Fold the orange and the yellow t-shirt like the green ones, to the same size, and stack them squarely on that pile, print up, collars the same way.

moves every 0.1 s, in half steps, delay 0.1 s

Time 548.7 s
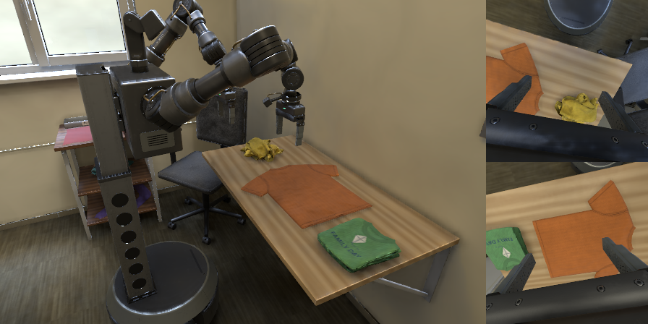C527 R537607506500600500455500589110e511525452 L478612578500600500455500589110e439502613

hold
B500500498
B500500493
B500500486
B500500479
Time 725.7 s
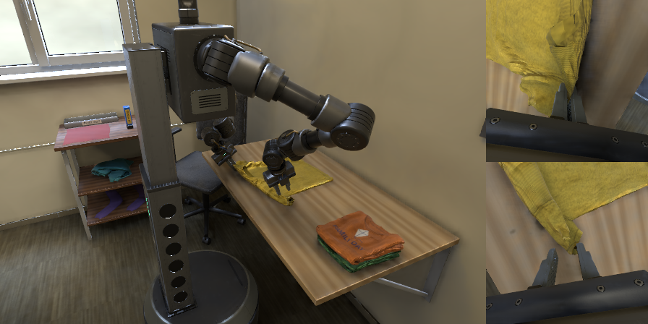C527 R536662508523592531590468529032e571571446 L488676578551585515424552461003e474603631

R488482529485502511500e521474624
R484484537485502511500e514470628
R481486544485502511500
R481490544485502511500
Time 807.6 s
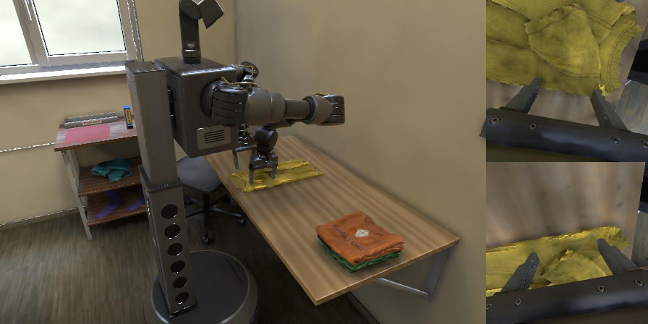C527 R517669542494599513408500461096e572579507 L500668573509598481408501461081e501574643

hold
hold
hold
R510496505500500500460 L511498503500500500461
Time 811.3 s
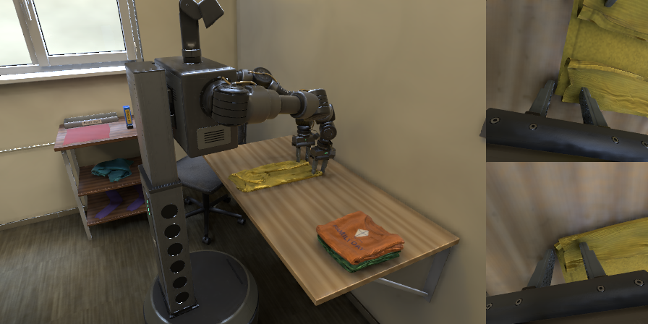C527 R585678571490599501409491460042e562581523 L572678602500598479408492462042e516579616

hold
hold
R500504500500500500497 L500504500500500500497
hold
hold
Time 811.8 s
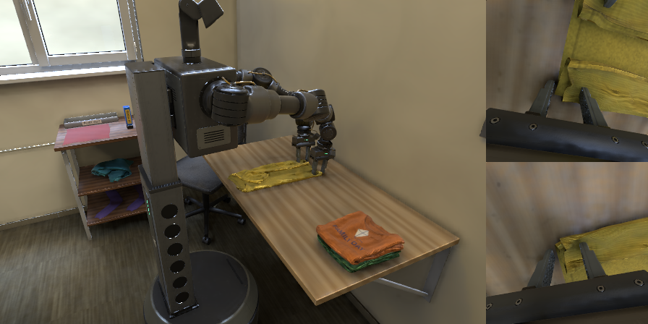C527 R585679571490599501409491460042e561581524 L572678602500598479408492462042e516579616

R500504500500500500497 L500502500500500500497
hold
R500502500500500500497 L500502500500500500497
hold
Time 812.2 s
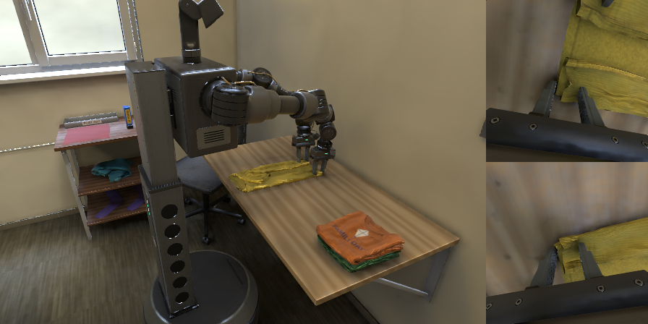C527 R585679571490600501409491460036e561581524 L572678602500598479408492462036e516579616

R502502499500500500497 L500502500500500500497
hold
R503504501500500500497 L500502500500500500497
hold
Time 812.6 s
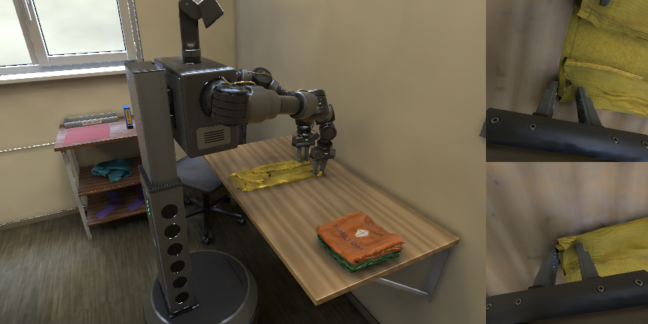C527 R585679571490599501409491460028e561581524 L572678602500598479408492462028e516579616

R500504500500500500497 L500504500500500500497
hold
R500504500500500500497 L502502499500500500497
hold
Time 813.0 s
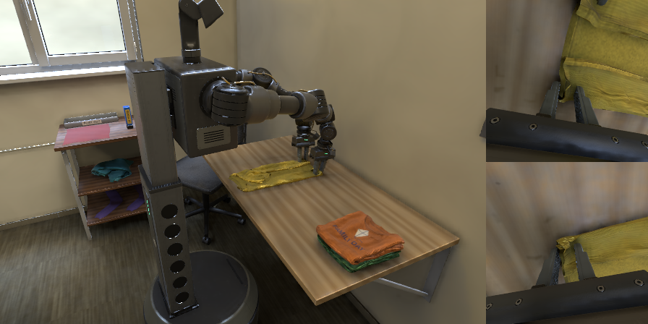C527 R585679571490599501409491460025e561581524 L572678602500598479408492462025e516579616

R501504502499500498497 L501504502500500500497
hold
R500504500500500500497 L500504500500500500497
hold
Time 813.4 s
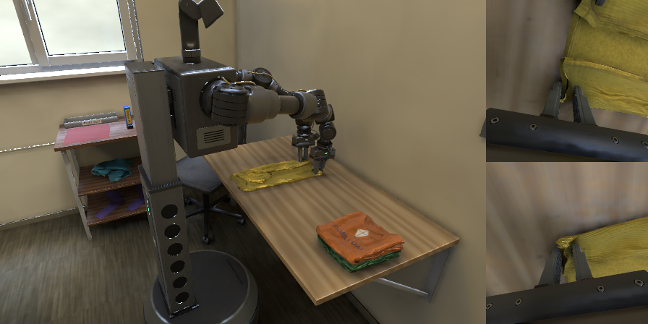C527 R585679571490600501409491461018e561581524 L572678602500598479408492462017e516579616

R502504499500500500497 L500504500500500500497
hold
R502504499502500499497 L503504501500500500497
hold
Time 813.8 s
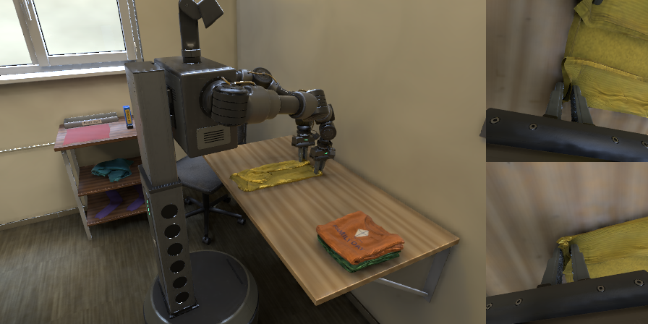C527 R585678571490599501409491460013e561581524 L572678601500598479408492462011e516579616

R502504499500500500497 L501504502500500500497
hold
R500506500500500500497 L501504502500500500497
hold
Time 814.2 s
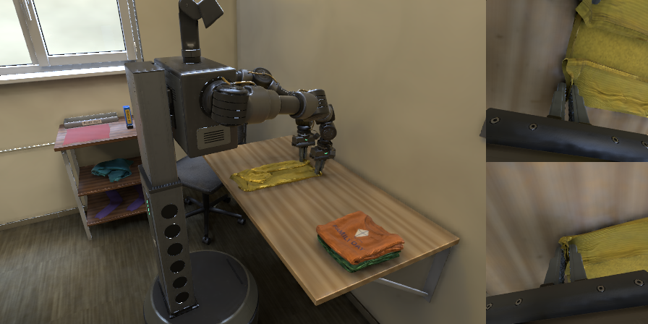C527 R585678571490599501409491460010e561581524 L572678601500598479408491462007e516579616

hold
hold
hold
R497496499 L498496501
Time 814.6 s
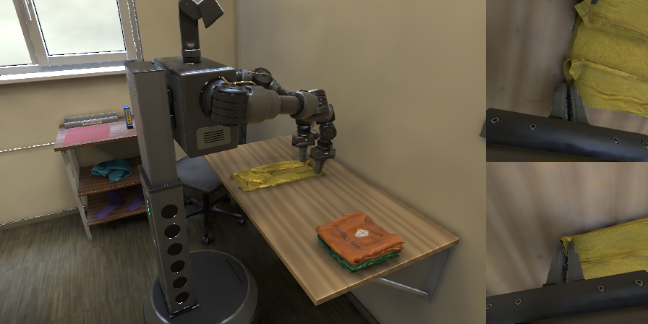C527 R585678571490600501409492460005e562581523 L572678602500598479408491462005e516579616

R495484497 L496486499
R492474496499500503500 L491474497501500502500
R488468495 L487466494499500503500
R483460493499500504500 L483458493499500503500
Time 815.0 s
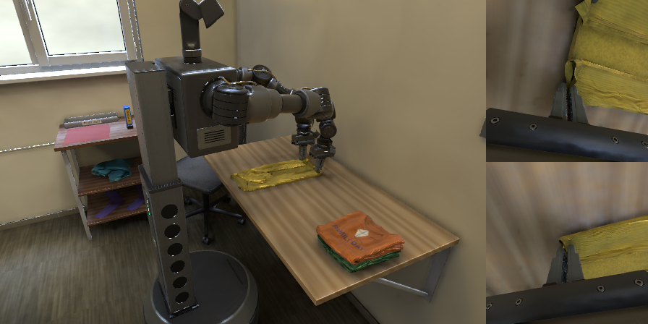C527 R583674571489599501409490460005e564577521 L571674601499598479408491462005e516574619

R478454490 L479454492499502504500
R473448488499500504500e526456471 L474448490
R466444486499500504500e525454467 L468444485499500504500
R458438482499500504500e523452461 L457438483499500504500
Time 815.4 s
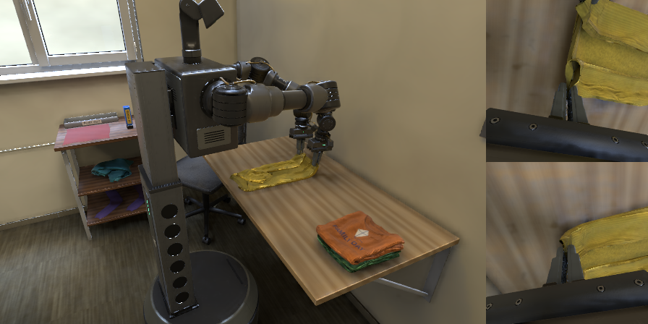C527 R579666569487599501409488460005e568571517 L567665599497598479408489463005e514568624

R451436480501500504500e526454456 L450436481499500504500
R444438476501498504500 L442438477
R439442473501500504500 L437442474
R434448473 L434448473501502502500
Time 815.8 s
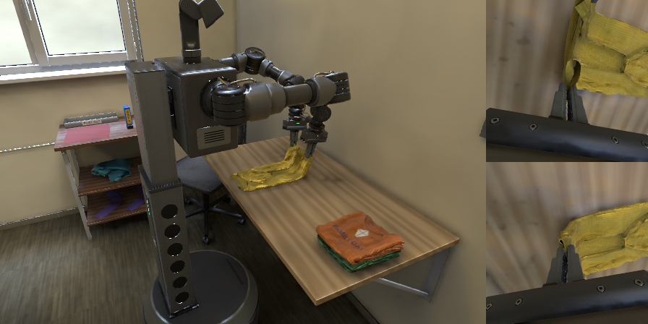C527 R567651564485599502409487460005e574560506 L554651594495598479408488463005e508556635

R430456472501500502500 L430456472
R428464471503500501500e511474469 L428464471501500502500
R425470470e504464480 L425470470
R423478468501500502500e502470487 L423478468501500504500
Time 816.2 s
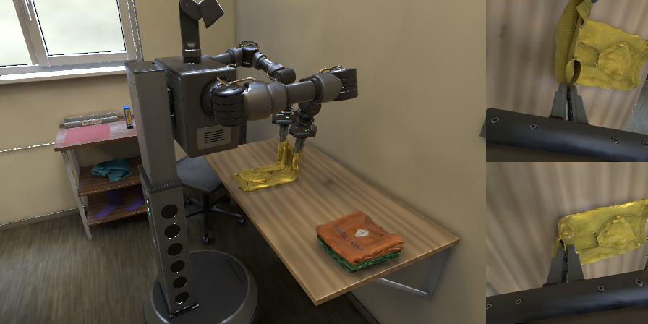C527 R553643558485599503409487460005e577554499 L540643588495598479408488463005e502550641

R420486467501500504500 L421486469
R423494468 L423494468501500502500
R423504468503500501500 L422502466502500499500
R423512468502500499500 L422510466
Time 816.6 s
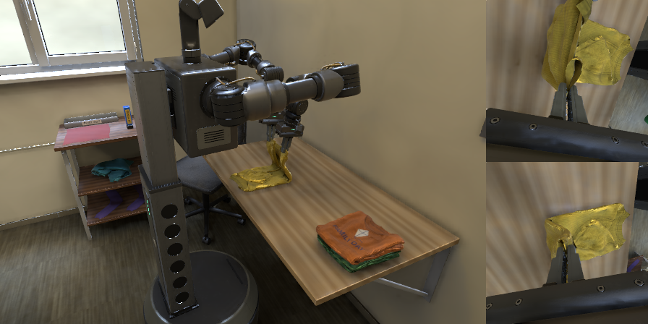C527 R539642552484599504409487460005e577553498 L526641582494598480408487463005e500549644

R423518468504500499500 L423518468502500499500
R425526470503500497500e492520528 L425526470503500497500e513518487
R428532471503500497500 L428534471503500497500e519520481
R433538473503500497500 L433540473503498497500e523536474
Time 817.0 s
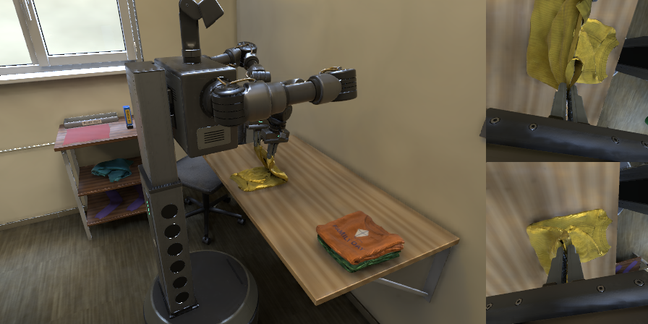C527 R523646545486599507409490460005e576557501 L511645576496598483408490463005e501552643

R434546473505500496500 L434546473503498495500e526550471
R442552477504500494500 L441552475504500494500
R446556477504500492500 L446556477504500494500
R454556481504502492500 L454556481506498492500
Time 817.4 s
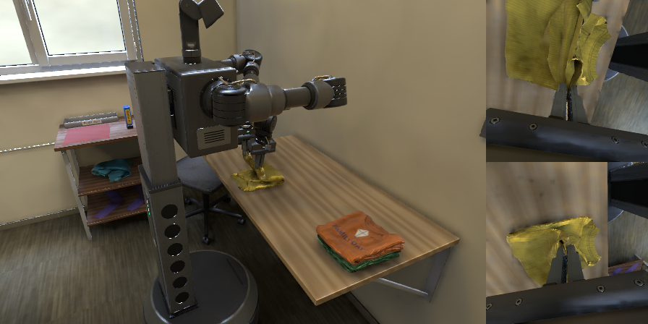C527 R511656540489599510409494460005e572566510 L498655570500599485408494462005e506561637

R462552485506502492500 L462552485506498492500
R469548487506502492500e467538546 L469548489504500492500
R475542489504500494500e465518543 L476544491504500492500
R482536491504500494500e471516535 L481538493504498492500
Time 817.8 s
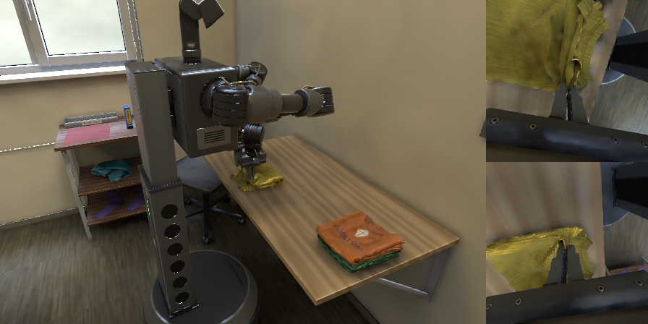C527 R503667537495599514408501461005e563577522 L490667567506599488408501461005e512577626

R486532494503500495500e476526524 L486532494504498494500
R490526495503502495500 L490524495
R495518497 L494518496501500497500
R497510499 L496510499501500497500
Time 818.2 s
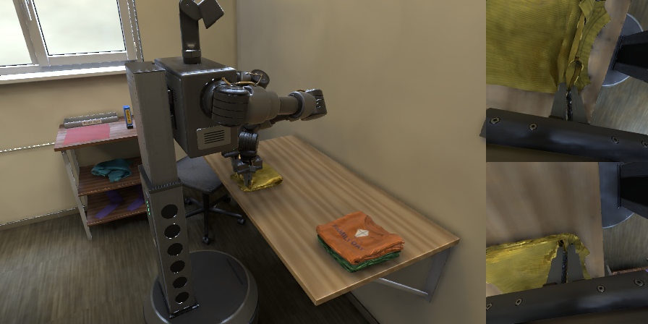C527 R501672536498599516408504461005e559581526 L488672566509599490408504460005e513582622

R498504501 L498504501
hold
hold
hold
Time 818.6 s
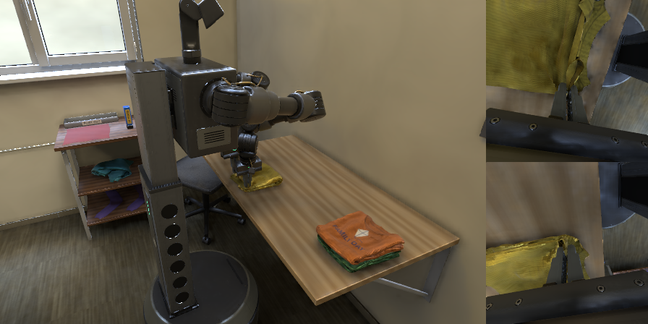C527 R500673536498599516408505462005e559583526 L487673566510599491408505460005e513584620

R503496501501500497500 L503498501
R507494502 L507494502501500497500
R509494503503500495500 L510494505503498495500
R512496505503500495500 L512494505502498493500
R512500505503502495500 L514500504502498493500
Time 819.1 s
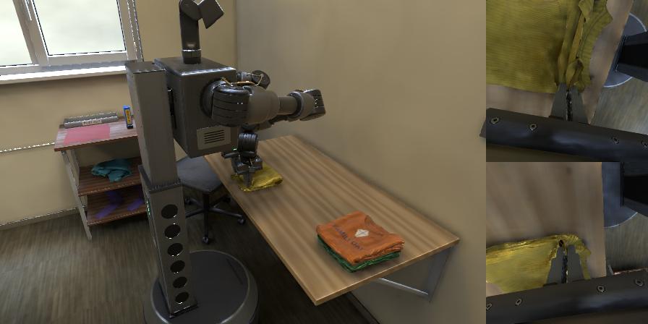C527 R501672536500599517408507462005e558582527 L488672567511599492409507460005e514582619

R513504506503502495500 L513504506503500495500
R512506505503500495500 L510508505503500495500
R509508503501500496500 L508508504
L504504501501500497500
